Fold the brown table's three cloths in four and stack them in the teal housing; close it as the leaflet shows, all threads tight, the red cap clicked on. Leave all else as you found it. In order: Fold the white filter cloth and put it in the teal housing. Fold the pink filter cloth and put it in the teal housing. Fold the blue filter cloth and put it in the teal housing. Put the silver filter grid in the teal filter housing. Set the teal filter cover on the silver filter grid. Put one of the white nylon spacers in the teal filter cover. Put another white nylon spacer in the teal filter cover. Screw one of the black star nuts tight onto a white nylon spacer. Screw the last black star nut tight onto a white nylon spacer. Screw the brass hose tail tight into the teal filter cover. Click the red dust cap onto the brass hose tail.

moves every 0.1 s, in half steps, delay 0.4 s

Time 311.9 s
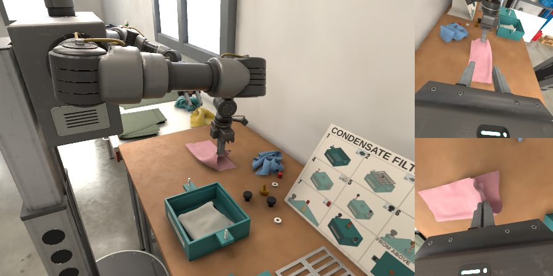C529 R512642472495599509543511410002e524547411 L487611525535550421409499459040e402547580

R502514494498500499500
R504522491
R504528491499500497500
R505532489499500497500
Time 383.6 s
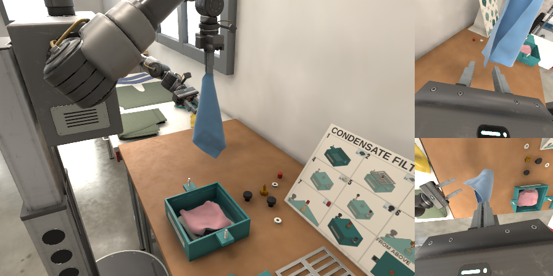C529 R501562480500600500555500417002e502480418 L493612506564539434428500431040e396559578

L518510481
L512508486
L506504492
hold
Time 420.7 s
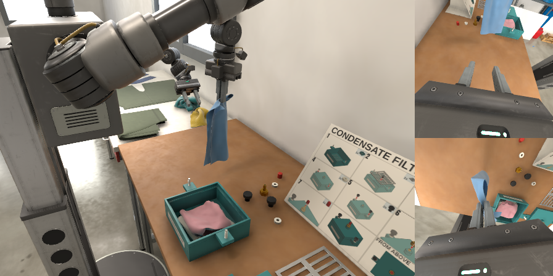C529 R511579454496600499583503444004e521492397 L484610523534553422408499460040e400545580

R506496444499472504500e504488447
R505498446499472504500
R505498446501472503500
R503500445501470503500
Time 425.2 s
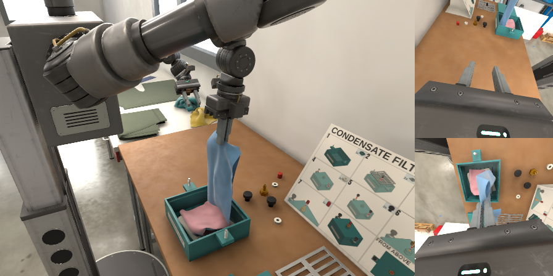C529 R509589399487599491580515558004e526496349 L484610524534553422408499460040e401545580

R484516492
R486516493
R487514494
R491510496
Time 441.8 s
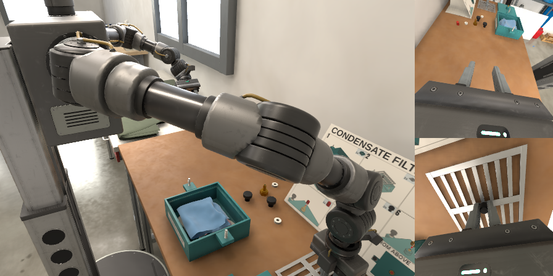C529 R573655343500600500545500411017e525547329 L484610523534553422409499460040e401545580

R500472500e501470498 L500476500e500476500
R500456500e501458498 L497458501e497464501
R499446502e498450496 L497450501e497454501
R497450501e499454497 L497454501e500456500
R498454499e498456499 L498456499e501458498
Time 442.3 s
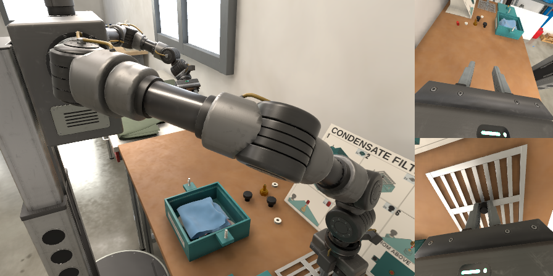C529 R573655343500600500545500411017e525546329 L485609523534553422408499460040e401544580

R500454500e500454500 L500454500e501454498
R502452501e500452500 L500454500e503452499
R499454502e500454500 L500456500e503454499
R498462499e501460503 L498464499e503460499
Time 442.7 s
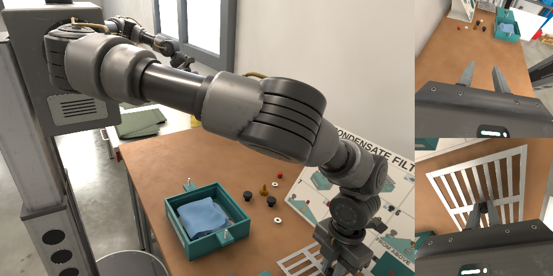C529 R573645343500600500545500411017e525537328 L484600524534553422409499460040e400536581

R500478500e501474506 L498480499e504472498
R500492500 Le503490499
hold
hold
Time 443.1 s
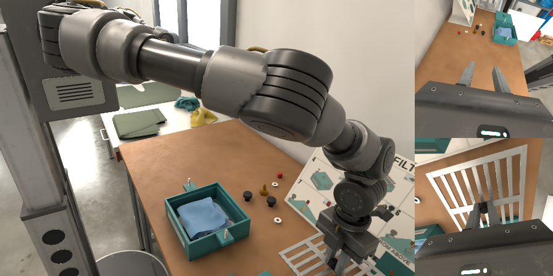C529 R573636343500600500545500411017e525528328 L484591524534553422408499460040e400526580

hold
hold
R483490511 L499498502
R467484521
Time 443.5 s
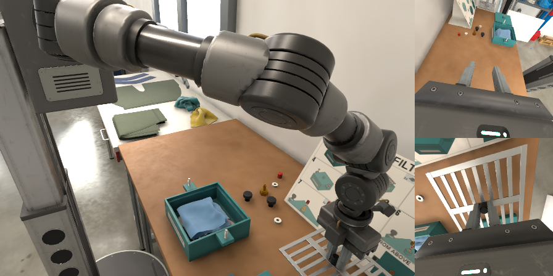C529 R573634343500600500545500411017e526525329 L484589523534553422408499460040e401523580

R449478533
R437472540
R429470546
R429472546
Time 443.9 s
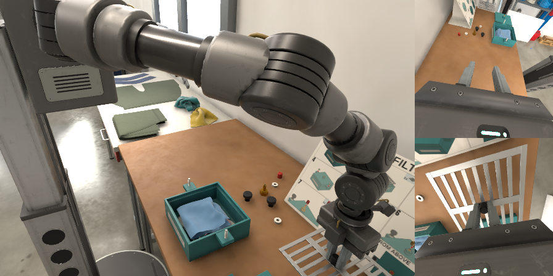C529 R572633343500600500545500411017e525525328 L484589523534553422408499460040e401523580

R429480549502498501500
R428486548
R428492548
R425496549e502500504
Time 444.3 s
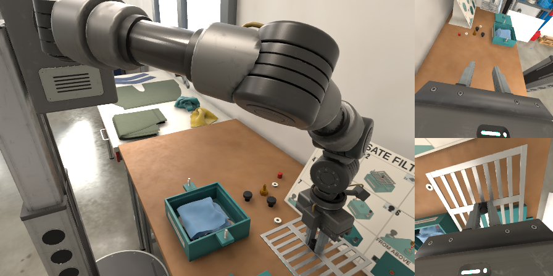C529 R560629351501600499545499411017e522520321 L485589524534553422408499460040e401523580

R425498549e507502512
R426498550e509506515
R425498549e512508522
R426498550
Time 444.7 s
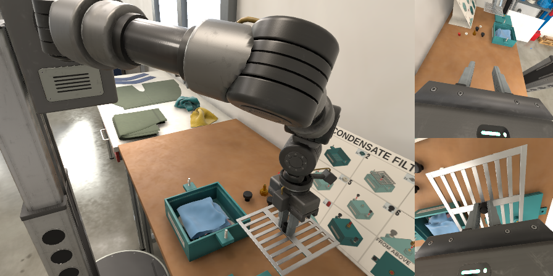C529 R546626360501600500546500411017e520519318 L485589524534553422408499460040e401523580

R426500547
R426500547
R425498549
R426498550
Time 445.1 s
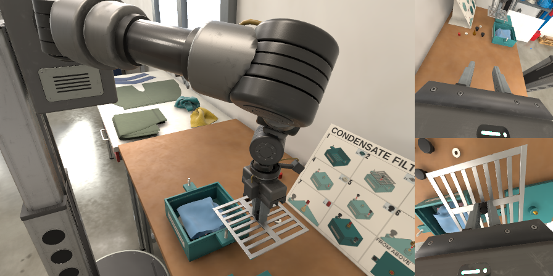C529 R531626370501600500546500411017e522520321 L484589524534553422408499460040e401523580

R426500547
R429502546e524520573
R437514540e519526573
R452528533e512532561
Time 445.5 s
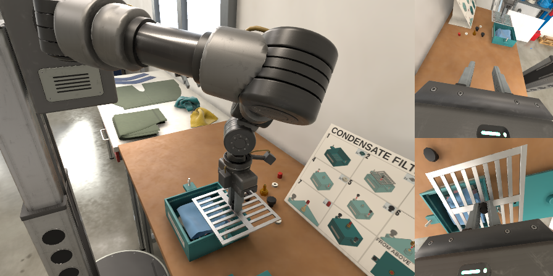C529 R516626379501600500546500411017e526523329 L484589524534553422408499460040e401523580

R468534520
R483532511
R493520503
hold
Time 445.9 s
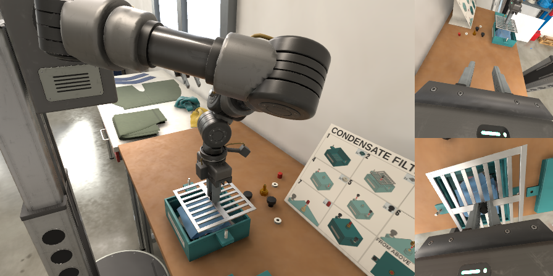C529 R503627389501600500546500411017e530528342 L484589524534553422409499460040e401523580

hold
hold
hold
R500502500
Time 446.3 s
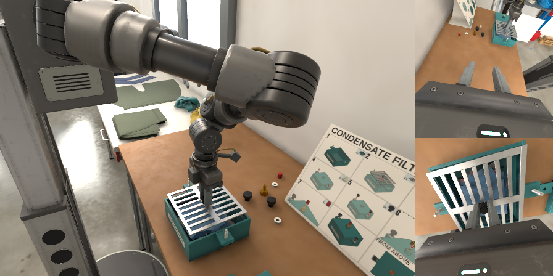C529 R498633391500600500546500411017e530534348 L485589524534553422409499460040e401523580

R501504498500502500500
R500508500
R502510501
R502510501
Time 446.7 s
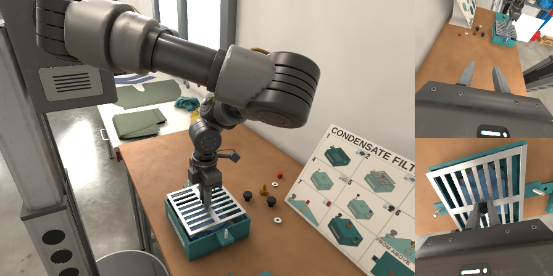C529 R498633391500600500546500411017e530534348 L484589524534553422409499460040e401523580

R500510500
R500510500
R500510500
R500510500
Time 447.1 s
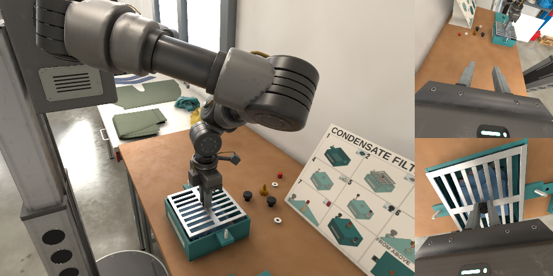C529 R498635391500600500545500411017e530536348 L484589524534553422409499460040e401523580

R500510500
R500510500
R500510500
R498510499
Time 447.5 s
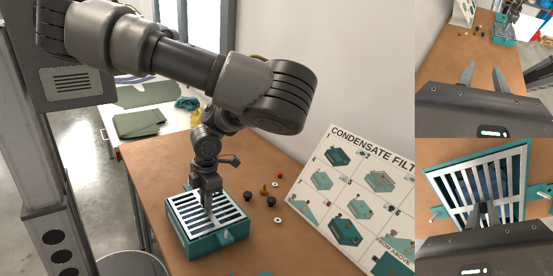C529 R498638391500600500545500411017e529537347 L484589524534553422409499460040e401523580

R498506499
R500504500
hold
hold
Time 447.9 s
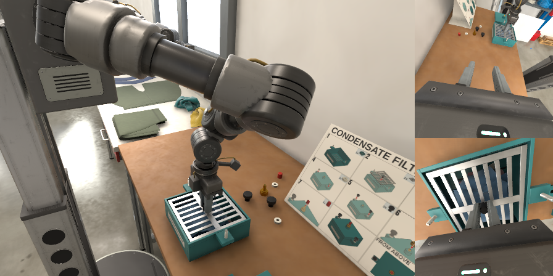C529 R499640391500600500545500411017e529539347 L484589524534553422409499460040e401523580

hold
R500502500
R500504500
R500506500
hold
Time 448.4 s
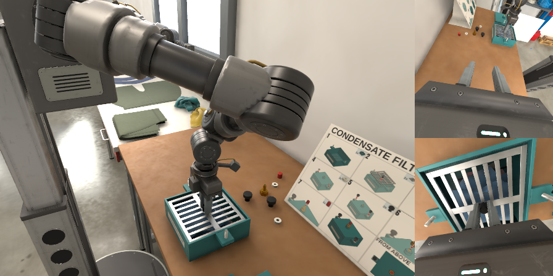C529 R498641391500600500545500411017e529540347 L484589524534553422409499460040e401523580

R500498500
hold
hold
hold
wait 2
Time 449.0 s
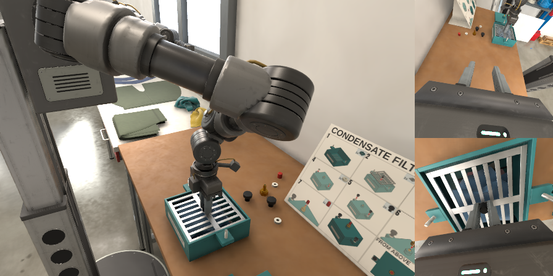C529 R498641391500600500545500411017e528540347 L484589524534553422409499460040e401523580

R500500500500500500521
hold
hold
hold
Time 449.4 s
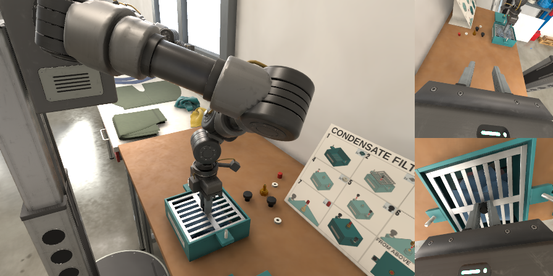C529 R498641391500600500545500411017e528540347 L484589524534553422408499460040e401523580

hold
hold
hold
hold
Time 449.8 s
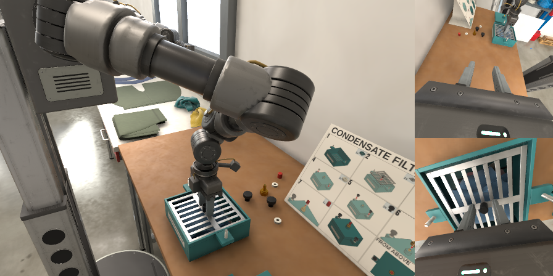C529 R498641391500600500545500411038e528540347 L484589524534553422409499460040e401523580

R500502500
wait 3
R500480500500500500503
R499456497499500502506
R502432489
R508426477500500500508
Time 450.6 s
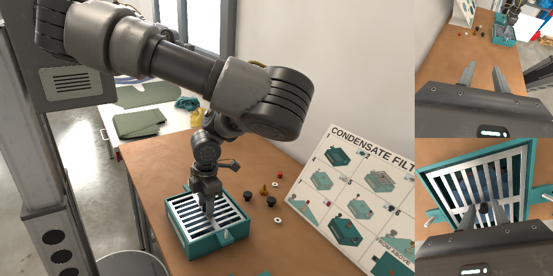C529 R498641391500600500545500411038e528540347 L484589524534553422409499460040e401523580

R519444450
R528472425
R533494409
R536500406500500500505e450472388
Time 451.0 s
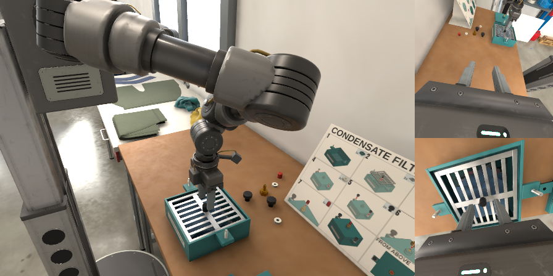C529 R499631390500600500545500411047e530535346 L484589524534553422408499460040e401523580

R536500406
R533498409
R534498412
R535500411500500500505
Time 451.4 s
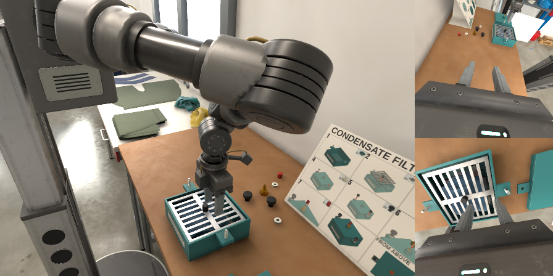C529 R505626376500600500545500411052e525527328 L484589524534553422408499460040e401523580

R535500408
R536502406
R536502406
R535504411500500500503
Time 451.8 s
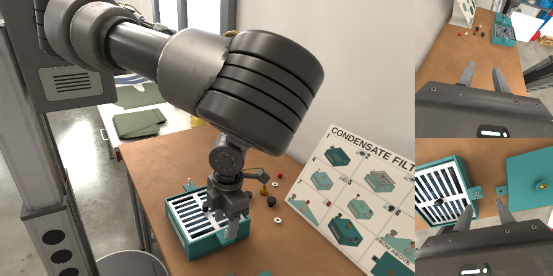C529 R512626358500600500545500411057e513522308 L484589524534553422409499460040e401523580

R532518416
R530534419
R527546427
R524548439
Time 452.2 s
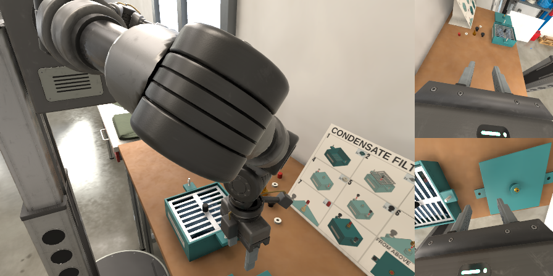C529 R519626339499600500545501411060e500519296 L484589523534553422408499460040e401523580

R517540456
R513528470
R507516483
hold
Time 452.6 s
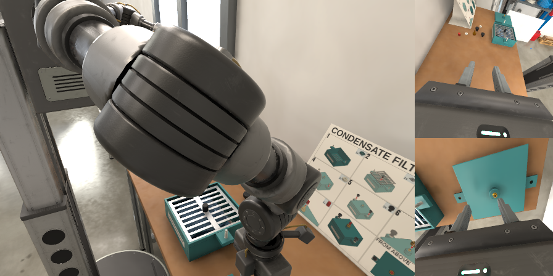C529 R525634322499600500545501411060e496520292 L484589524534553422409499460040e401523580

hold
hold
hold
R500508500498500499497
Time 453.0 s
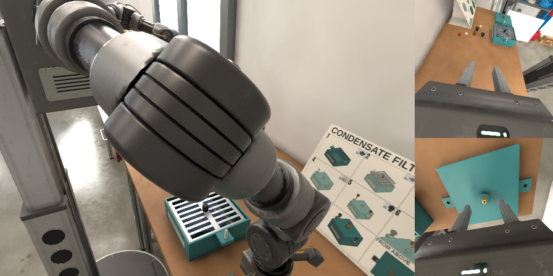C529 R527638318499600500545501411060e496521293 L484589524534553422409499460040e401523580

R500518500498500499493
R500530500
R500538500500500500495
R502542501
R502540501501500498500
R500532500
